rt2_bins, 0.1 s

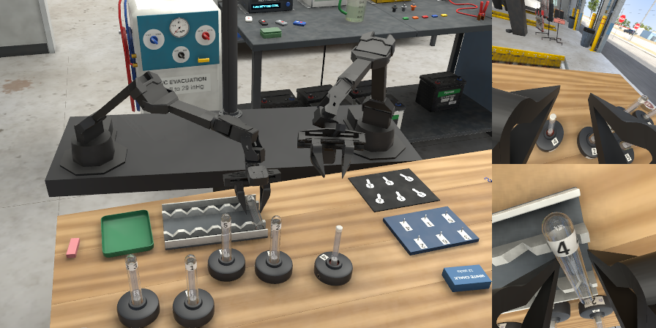R 433 6 876, 31 2 -95, -7 100 0, 37. L 618 153 1111, 92 -15 -37, -16 -99 1, 38. Camera 1476 -138 1713, -83 10 -55, 11 99 1

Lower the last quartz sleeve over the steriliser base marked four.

0 127 127 128 127 129 128 112 128 128 128 128 128 128 110
